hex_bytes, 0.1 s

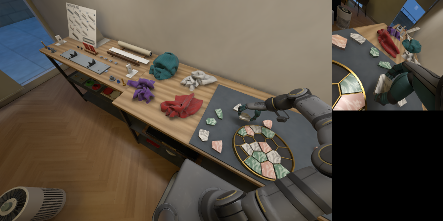R 423 549 342, 0 100 -10, -77 6 63, 46, tips 13 10 105, 18 69 105, 4 68 105. Base. Camera 636, 0 82 57, 100 0 0

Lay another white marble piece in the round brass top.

8B578B82E83583C6519BD800800800800800800800800800800800800
